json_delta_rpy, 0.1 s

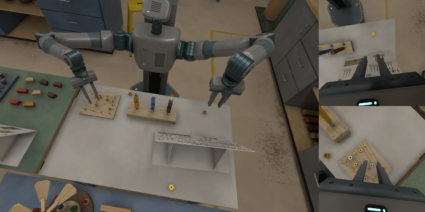R 503 -293 900, 30 26 -92, 65 -76 0, 36. L 524 357 1085, 0 0 -100, -1 100 0, 36. Base. Camera 998 110 1756, -52 -2 -85, -15 99 7

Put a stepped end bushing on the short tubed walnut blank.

{"right": {"position": {"x": 0.9, "y": -0.2, "z": -9.0}, "grip": 0.21}}
